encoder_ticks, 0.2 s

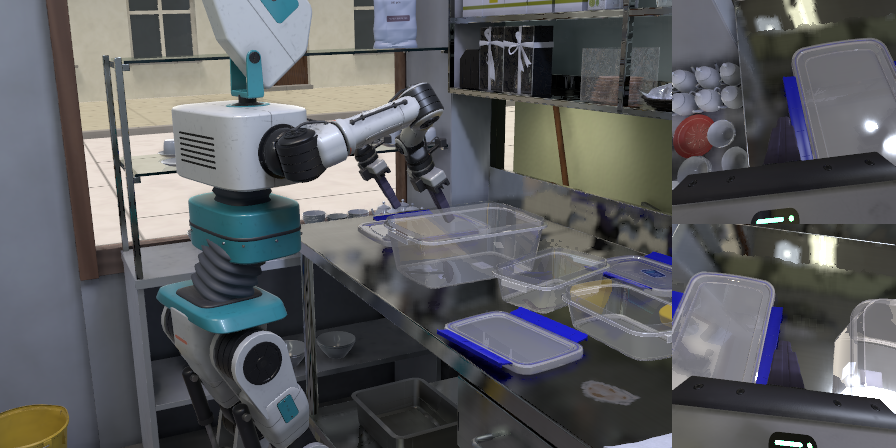R joints 107 9 -124 76 82 -55 87, 646 -73 82, 50 -6 -86, -23 -97 -6, 0. L joints 87 29 -102 49 100 -49 1, 734 246 51, 46 -20 -87, -30 -95 6, 0. Torso joints 372. Camera -808 -1502 592, 58 78 -25, 80 -60 -3
3261,2155,633,2918,2984,1419,3042,0,3043,2380,891,2602,3183,1492,2065,0,372

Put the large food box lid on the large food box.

3213,2148,626,2901,2939,1438,3067,0,3029,2380,897,2589,3185,1499,2049,0,372
